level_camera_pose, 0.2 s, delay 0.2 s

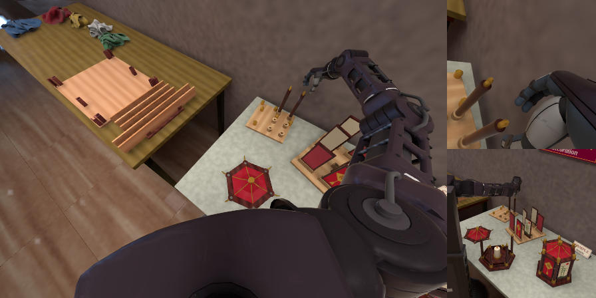R 378 461 556, 0 100 0, -8 0 100, 39, tips 12 13 105, 19 65 105, 5 65 105, -9 34 55, -18 33 50. Base. Camera 694, 0 88 47, 100 0 0
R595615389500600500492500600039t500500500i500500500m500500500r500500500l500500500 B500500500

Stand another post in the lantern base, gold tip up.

R594625389500600500492500600023t500507500i500491500m500491500r500500499l501500500
